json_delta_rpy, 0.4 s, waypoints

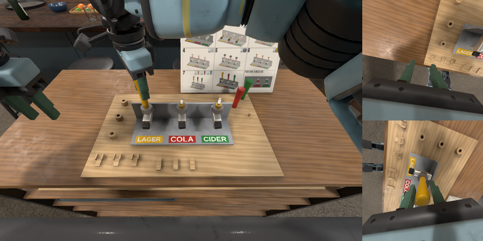R 496 106 183, 0 0 -100, 86 51 0, 36. L 404 316 192, 0 0 -100, 0 -100 0, 40. Base. Head 0 51. Camera 185 0 437, 63 0 -78, 0 -100 0

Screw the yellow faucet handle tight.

{"right": {"position": {"x": 0.0, "y": 0.4, "z": 0.0}, "rotation": {"roll": 0.1, "pitch": 0.1, "yaw": 49.8}}, "left": {"position": {"x": 0.1, "y": 0.0, "z": -0.1}}, "base": {"forward": -0.7, "left": -0.2, "turn_left": 0.0}}
